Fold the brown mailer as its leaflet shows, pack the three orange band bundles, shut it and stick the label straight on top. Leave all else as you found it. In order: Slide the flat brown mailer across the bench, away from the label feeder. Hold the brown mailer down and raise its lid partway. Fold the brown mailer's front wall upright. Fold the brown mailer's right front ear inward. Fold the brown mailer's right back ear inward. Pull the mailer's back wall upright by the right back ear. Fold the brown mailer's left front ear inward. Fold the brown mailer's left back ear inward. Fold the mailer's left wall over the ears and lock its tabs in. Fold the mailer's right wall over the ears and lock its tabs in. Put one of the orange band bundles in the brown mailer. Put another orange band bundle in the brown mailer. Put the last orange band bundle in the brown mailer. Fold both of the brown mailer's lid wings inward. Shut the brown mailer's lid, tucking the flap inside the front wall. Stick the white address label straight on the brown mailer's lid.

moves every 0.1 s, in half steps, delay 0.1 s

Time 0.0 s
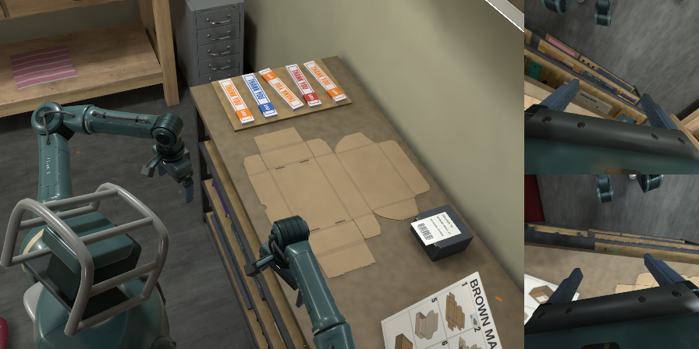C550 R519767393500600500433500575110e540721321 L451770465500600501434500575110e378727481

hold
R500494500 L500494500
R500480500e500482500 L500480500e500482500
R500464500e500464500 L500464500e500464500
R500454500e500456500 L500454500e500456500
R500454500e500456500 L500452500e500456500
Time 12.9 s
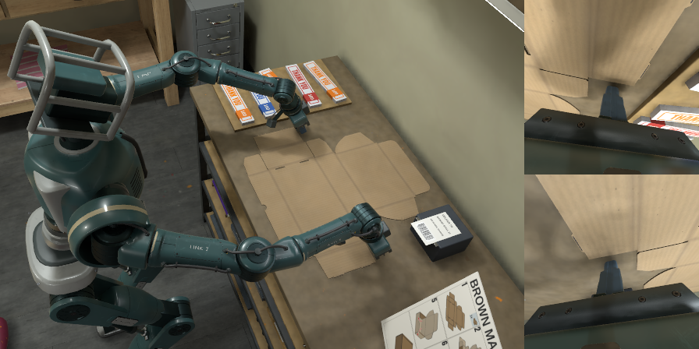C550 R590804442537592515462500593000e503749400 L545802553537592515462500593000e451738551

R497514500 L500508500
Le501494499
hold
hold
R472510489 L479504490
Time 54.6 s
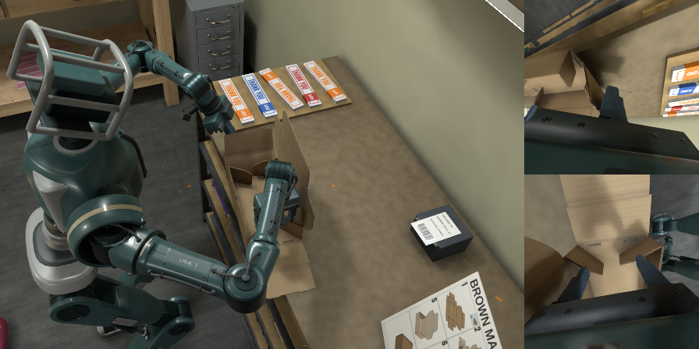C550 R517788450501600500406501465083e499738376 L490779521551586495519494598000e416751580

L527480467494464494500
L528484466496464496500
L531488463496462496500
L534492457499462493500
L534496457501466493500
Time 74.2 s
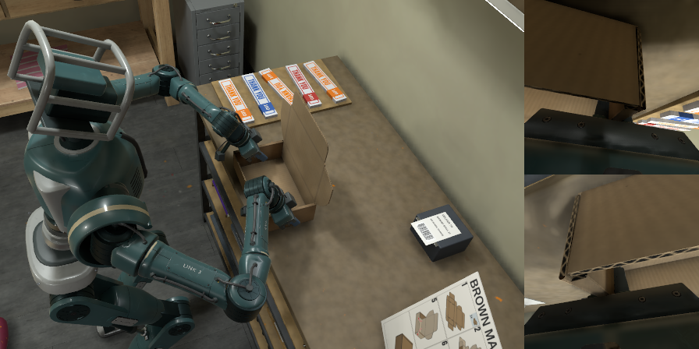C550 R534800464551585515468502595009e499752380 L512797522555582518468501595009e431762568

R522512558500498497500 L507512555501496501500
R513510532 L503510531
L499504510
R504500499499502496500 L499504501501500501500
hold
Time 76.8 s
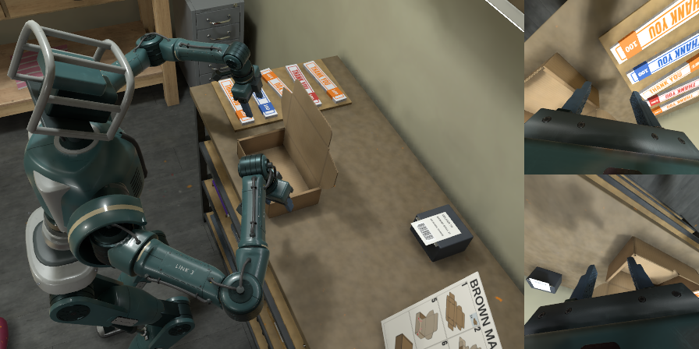C550 R519774455533592520412522543055e497738371 L503774553526596509543480588070e423742578

R463492441484440504500 L472496554503556525500
R461492439486440503500 L471498555500556525500
R464492439487440504500 L471498555499556524500
R464492439489440503500 L469496560497552520500
R466492444492442503500 L469496560496546516500
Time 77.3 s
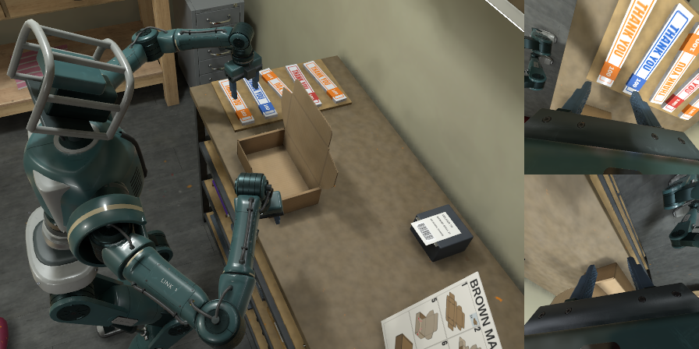C550 R509771438516596522403519486055e487736355 L495773569506600502584494554070e420739580

R477494466496464501500 L479498538496528510500
R493498490
hold
R501502501499500501500
hold
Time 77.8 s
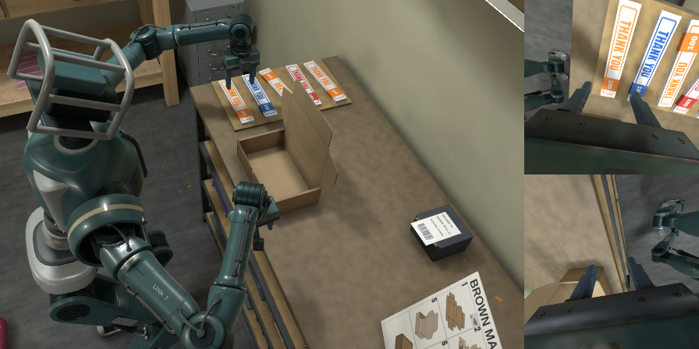C550 R505770432510597522408518465055e481736349 L491772575500600499592500539070e419738580

R500500500 L500500500
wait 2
L499500501
R501498499
L499498501
hold
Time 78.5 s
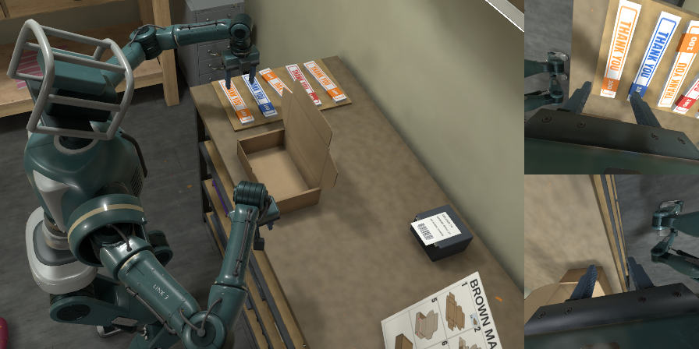C550 R505770432510597522408517465055e481736349 L491772576500600500592500539070e419738580

L500500500
hold
L496514513501500501497
L489538534
R499500501 L486560545500502500500e475514511
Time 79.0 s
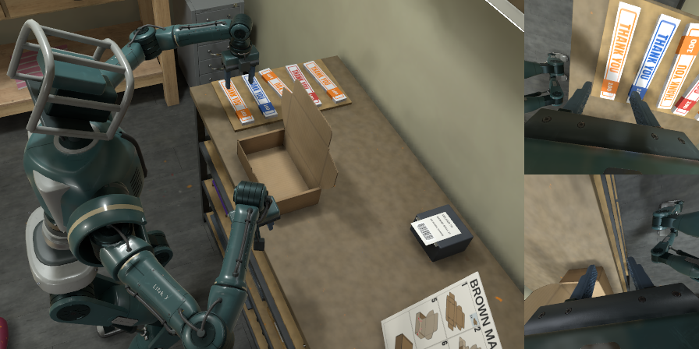C550 R505770432510597522408517465055e481736349 L491774578499600500592500539067e418738581

Re497494497 L488568541
L490572527
L496578513
L499572504
L500552500
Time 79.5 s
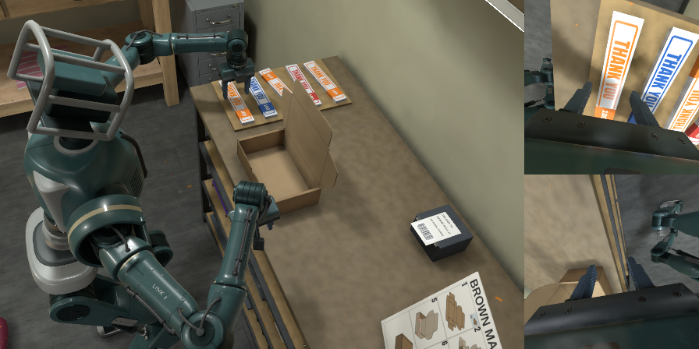C550 R505770432510597522408517465055e481735349 L488794585499600500592501538067e413744582

L500530500
hold
hold
L500500500500500500472
hold
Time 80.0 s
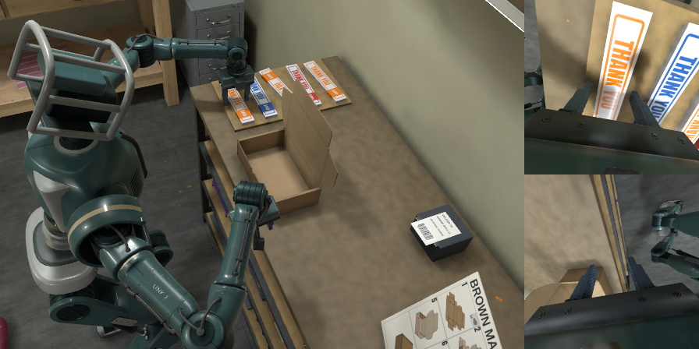C550 R505770432510597522408517465055e481735349 L488800585500600500592500538067e413747582

hold
hold
hold
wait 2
L499498499500500500494
hold
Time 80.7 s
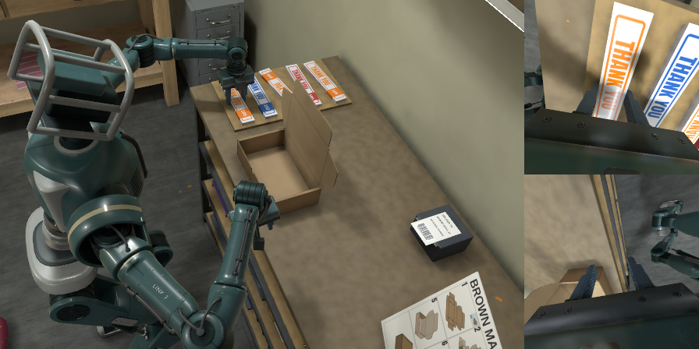C550 R505770432510597522408517465055e481735349 L488800586500600500592500538044e413747582

L500500500
hold
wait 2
L500478500
L501454499
L503428497
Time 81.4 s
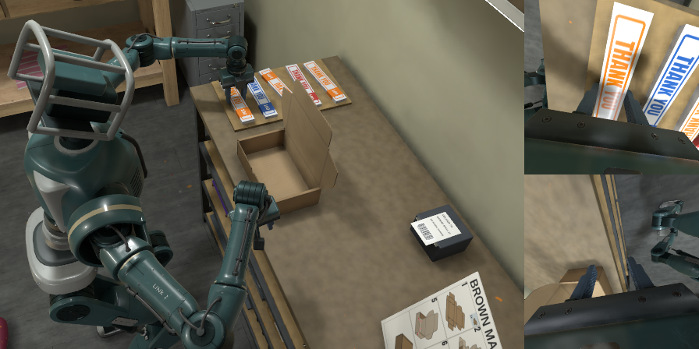C550 R505770432510597522408517465055e481735349 L488797585500600500592500538044e413747582

L504414490
L514424463
L524448433
L528474415
L531490409500502500500
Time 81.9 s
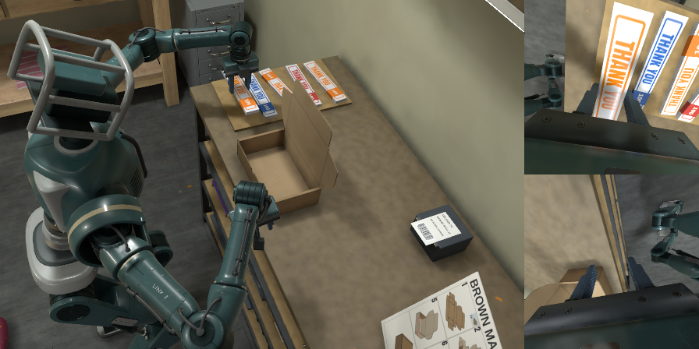C550 R505770432510597522408517465055e481735349 L492779575500600500592500538044e417741581

L531500406e538498479
L532502405
L533500406
L532500408500502500500
L531500406
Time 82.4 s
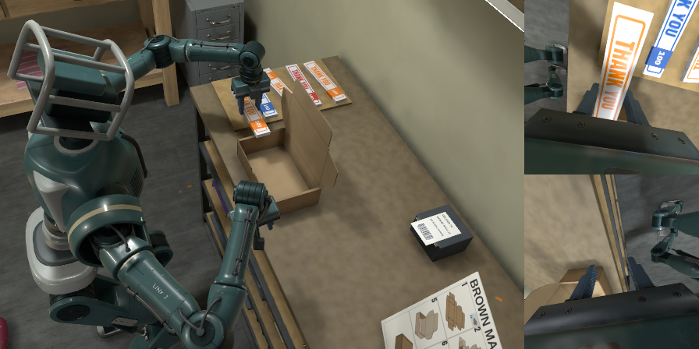C550 R505770432510597522408517465055e481735349 L500779549500600500593500537044e429741574

L531502406
L533502406e549494453
L529500414
L518498448
L506500483
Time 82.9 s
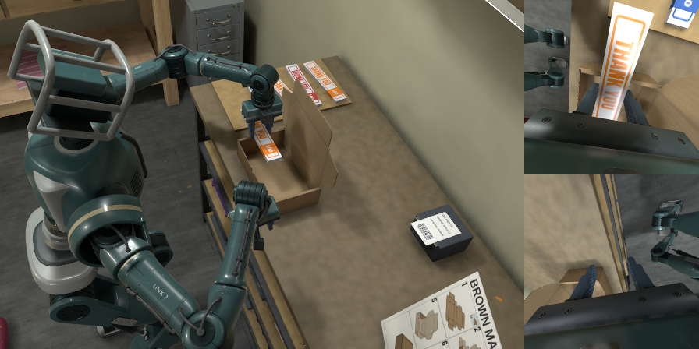C550 R505770432510597522408517465055e481735349 L508779525499600500593501536044e443740562

hold
hold
hold
L511508466493500496500
L521516433486500494500
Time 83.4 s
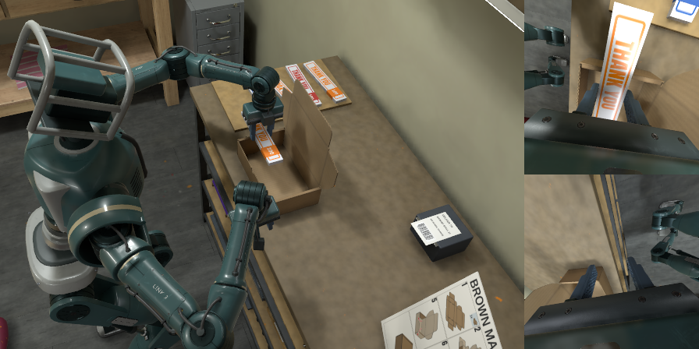C550 R505770432510597522408517465055e481735349 L508779524500600499593500537044e444740560

L526520419484500493500
L526522422484500493500
L525528426489500494500
L525538432
L515546459500500500500
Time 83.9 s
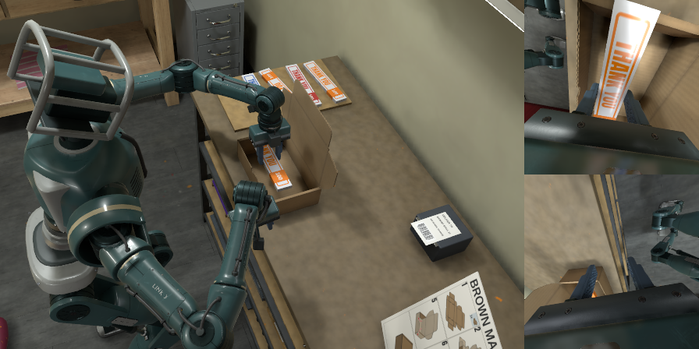C550 R505770432510597522408517465055e481735349 L515786503505599488593500537045e450745552

L506546489509500503500
L499546501514500506500e510504482
L499546501514500506500
L501538501513500504500
L500532500510500504517
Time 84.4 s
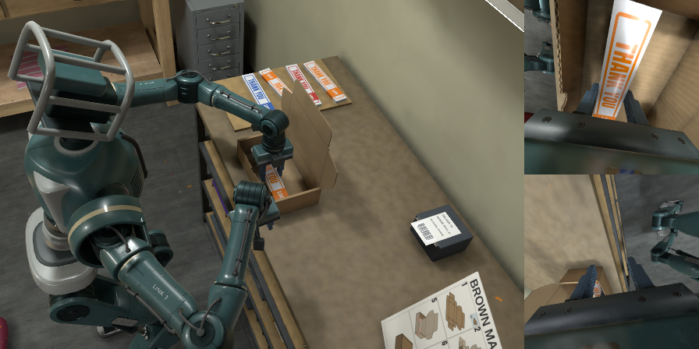C550 R505770432510597522408517465055e481735349 L517799499501600496593500537045e454749545

L499522501
hold
hold
hold
hold
L500476500
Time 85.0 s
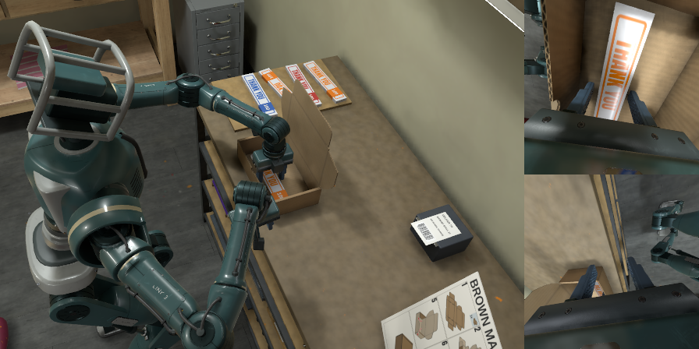C550 R505770432510597522408517465055e481735349 L516802499500600500593500537061e454750542

L500450500
L500428503
L497420506
L487422521
L476432541
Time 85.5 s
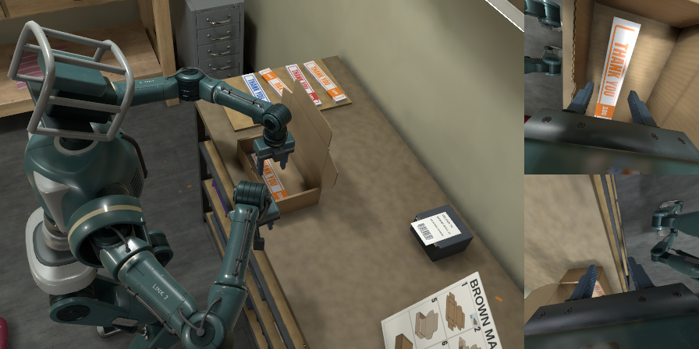C550 R505770432510597522408517465055e481735349 L516788500500600500593500537061e455744543

L466456568e469476560
L462478589
L460488598500494500500e447486577
L457488595499488501509e442484572
L451488592500482500500e435490568
